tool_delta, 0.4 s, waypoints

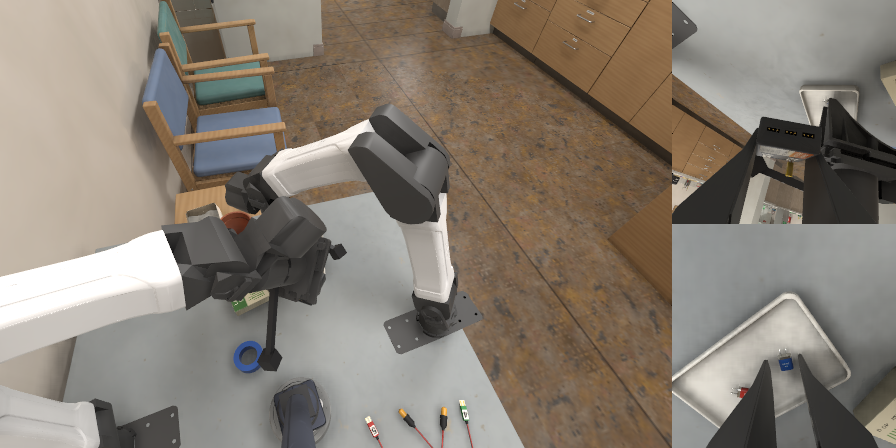R -69 619 369, 1 100 0, -36 0 -93, 24. L -51 505 249, 32 80 51, -92 13 38, 39. Camera 638, 0 79 61, 100 0 0

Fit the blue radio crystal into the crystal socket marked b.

R499500501500500500497 L500500500500500500490
